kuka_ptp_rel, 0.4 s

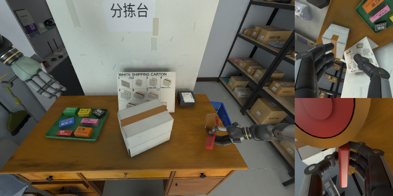R joints 47 86 -87 85 -13 44 -125, 479 -463 81, 44 68 -58, -42 -41 -81, 16, tips 0 -18 144, 23 17 147, 0 16 146, -23 14 146. L joints 126 39 -124 70 -73 56 -34, 619 252 412, -1 -50 -86, 93 31 -19, 44, tips 0 32 145, 23 -30 146, 0 -30 146, -23 -30 146. Torso joints 768. Base. Head -11 40. Camera 140 -22 719, 75 -14 -65, -19 -98 0

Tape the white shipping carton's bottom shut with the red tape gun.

R: PTP_REL {A1 -0.06, A2 -0.35, A3 -0.04, A4 -0.83, A5 0.02, A6 0.58, A7 -0.04}
R: GRIP(1.0)
R: SET_ring({ring_x 0.0, ring_y 1.8, ring_z 0.2})
L: PTP_REL {A1 -0.14, A2 -0.42, A3 0.16, A4 -0.16, A5 0.06, A6 -0.07, A7 0.33}
L: GRIP(43.6)
SET_base({forward -0.5, left 1.6, turn_left 0.02})
